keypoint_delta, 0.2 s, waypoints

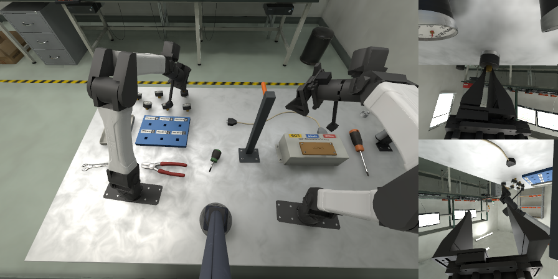R 290 433 440, -61 51 61, -63 16 -76, 75. L -125 594 674, 28 77 57, -89 -1 46, 10. Camera 632, 0 84 54, 100 0 0

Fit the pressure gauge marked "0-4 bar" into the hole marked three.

R492499511493505490508500506 L499488496504502496496502500
